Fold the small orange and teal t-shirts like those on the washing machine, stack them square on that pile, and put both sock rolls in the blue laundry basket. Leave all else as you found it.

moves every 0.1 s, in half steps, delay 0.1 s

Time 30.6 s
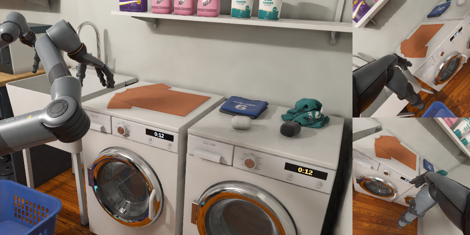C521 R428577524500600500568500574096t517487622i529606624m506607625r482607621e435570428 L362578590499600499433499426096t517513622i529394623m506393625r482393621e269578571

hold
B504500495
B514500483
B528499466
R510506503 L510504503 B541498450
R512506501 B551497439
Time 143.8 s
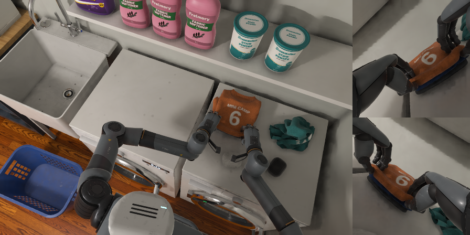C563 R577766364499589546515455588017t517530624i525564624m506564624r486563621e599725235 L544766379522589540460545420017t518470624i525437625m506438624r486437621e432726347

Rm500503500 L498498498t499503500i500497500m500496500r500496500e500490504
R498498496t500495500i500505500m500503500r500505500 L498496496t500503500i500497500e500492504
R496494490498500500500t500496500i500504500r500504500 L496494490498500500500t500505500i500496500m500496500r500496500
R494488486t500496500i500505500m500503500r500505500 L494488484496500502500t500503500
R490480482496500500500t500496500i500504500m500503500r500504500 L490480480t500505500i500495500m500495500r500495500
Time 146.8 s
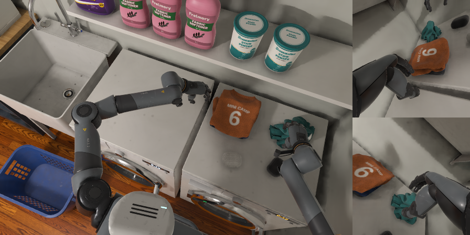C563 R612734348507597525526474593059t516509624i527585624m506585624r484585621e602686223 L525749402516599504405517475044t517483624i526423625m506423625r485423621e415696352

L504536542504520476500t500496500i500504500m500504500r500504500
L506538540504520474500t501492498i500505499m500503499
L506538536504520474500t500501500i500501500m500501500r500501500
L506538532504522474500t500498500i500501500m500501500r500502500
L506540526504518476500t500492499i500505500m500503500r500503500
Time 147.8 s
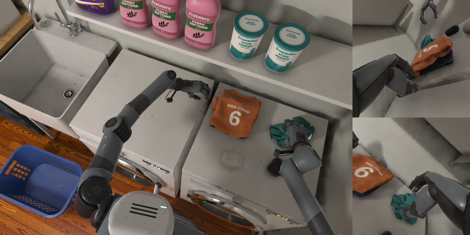C563 R612734348507597525526474593059t516509624i527585624m506585624r484585621e602686223 L531770417550586498414550502025t517472623i525431624m506430624r485430621e440720349

L522506496
L522502494
L522500494
L522500492
L520500492
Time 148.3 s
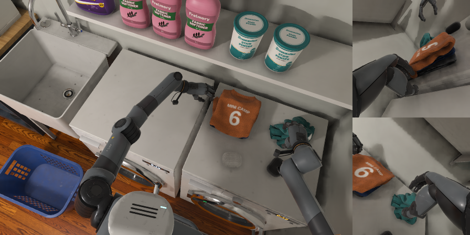C563 R612734348507597525526474593059t516509624i527585624m506585624r484585621e602686223 L537772416550587498413550502030t517476624i526430624m506430624r485430621e448719348

L518500492
L518500494
L518500494
L518500494
L516500494
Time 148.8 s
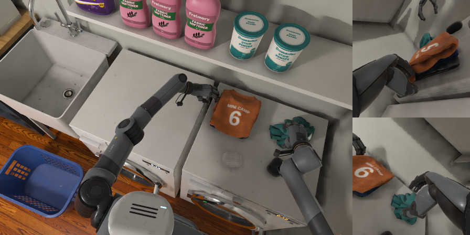C563 R612734348507597525526474593059t516509624i527585624m506585624r484585621e602686223 L543772414550587498413550502030t517476624i526430624m506430624r485430621e451719347

L514498494
L512498496
L508500498i500500501
hold
hold
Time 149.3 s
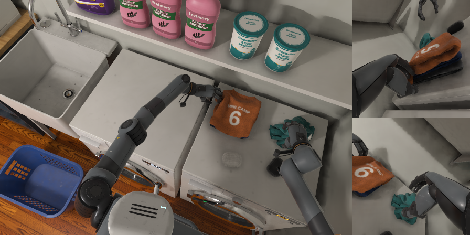C563 R612734348507597525526474593059t516509624i527585624m506585624r484585621e602686223 L546772412550587498413550502030t517476624i526430624m506430624r485430621e454719347

hold
hold
L488500504
L476500508e480496510
L464500510e468502512
L458494510t500501500i500499499r500499500e454508510
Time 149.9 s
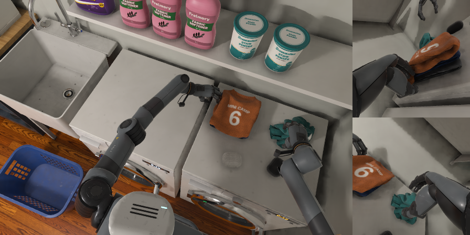C563 R612734348507597525526474593059t516509624i527585624m506585624r484585621e602686223 L544772413550587498413550502030t517476624i526430625m506430624r485430621e452718347

L458494504500498502500
L462490498500496504500t500502500i500498500m500498500r500498500
L464480488500492508500
L464468480498488512500t500503500i500498500m500497500r500498500
L460456468498484514500t500502500
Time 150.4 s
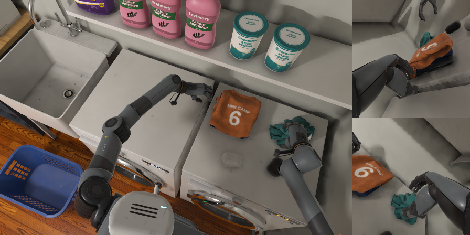C563 R612734348507597525526474593059t516509624i527585624m506585624r484585621e602686223 L533770414547588501412547499033t517478624i526428625m506429624r485428621e434720350

L460446458498486514500t500502500i500498500m500498500r500498500e406434506
L462434448498486514500t500502500i500498500
L464430442498486512500t500502500i500498500m500498500r500498500
L470438446498488510500
L478452456498492508500
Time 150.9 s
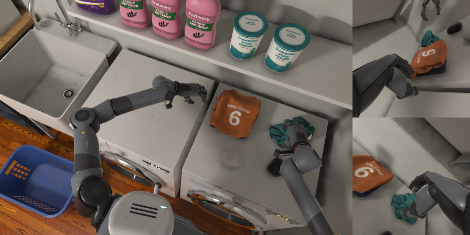C563 R612734348507597525526474593059t516509624i527585624m506585624r484585621e602686223 L521753402533594506407534484039t517481624i526426625m506425624r485425621e407698350

L490472476
L498492492498500502500
hold
hold
L508506516500500498500t500499500i500501500m500502500r500501500
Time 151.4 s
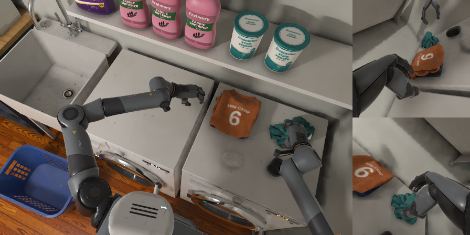C563 R612734348507597525526474593059t516509624i527585624m506585624r484585621e602686223 L518748397530595506407531482040t517481624i526425625m506425624r485425621e404694349

L514514532t500494500i500503500m500501500r500504500
L520524544500502496500t500497500i500502500m500502500r500502500
L526528554500504494500t500496500i500502500r500505500
L526532554502504494500t501486497i499508499m500505499r500504500
L526532550502502494500t500496500i500504500m500504500r500504500
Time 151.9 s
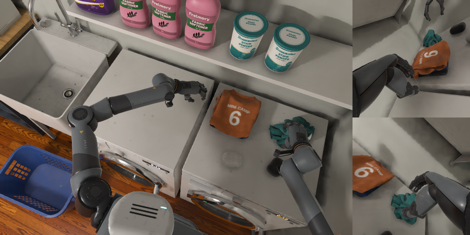C563 R612734348507597525526474593059t516509624i527585624m506585624r484585621e602686223 L524753408534594505407534484033t517477624i526428625m506427624r485429621e415704352

L524532542502502494500t500498500i500504500m500504500r500504500
L524532538502502494500t500501502i500503501m500504501r500505500e558530504
L522532534502502494500i500504500m500504500r500505500
L520532528502502494500t500497500i500505500m500505500r500504500
L520536520t500497499i500502500m500501500
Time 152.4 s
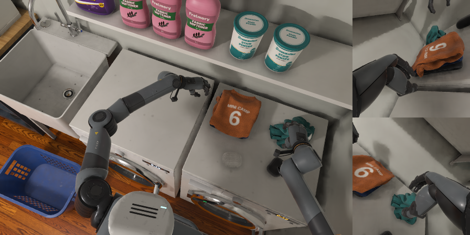C563 R612734348507597525526474593059t516509624i527585624m506585624r484585621e602686223 L530761418539592505409539486021t517471624i525435625m506433625r486435621e427712352

L520536516t500491497i500505498m500502499
L522540512t500499500i500501500m500502500
L526542508t500498500i500502500m500501500
L528538504t501494499i500504500m500502500
L526528502t500502500i500499500m500501500
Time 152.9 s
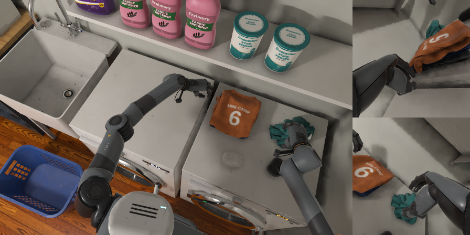C563 R612734348507597525526474593059t516509624i527585624m506585624r484585621e602686223 L536772421540591505409540487013t517466623i525439624m506437624r486438621e443717350

L522516498t500504501
L520506496
L520500496
L520498494
L518498494
